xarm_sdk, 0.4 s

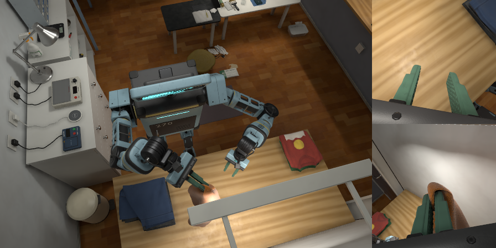R 540 27 1557, 65 65 -40, 71 -70 0, 5. L 410 237 1088, 32 -38 -87, -76 -65 0, 41. Base. Camera 704 -69 2414, -43 10 -90, 23 97 -1
right.set_servo_cartesian([540.4, 27.5, 1556.8, 179.3, -66.3, 45.8])
right.set_gripper_position(40)
left.set_servo_cartesian([409.5, 236.8, 1087.7, -179.8, -29.9, -49.9])
left.set_gripper_position(314)
base.move(0.0, 0.0, 0.0)

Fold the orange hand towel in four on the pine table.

right.set_servo_cartesian([540.1, 27.5, 1557.2, 179.2, -66.4, 46.0])
right.set_gripper_position(49)
left.set_servo_cartesian([409.5, 236.8, 1087.9, -179.8, -29.9, -49.9])
base.move(0.1, -0.1, 0.0)
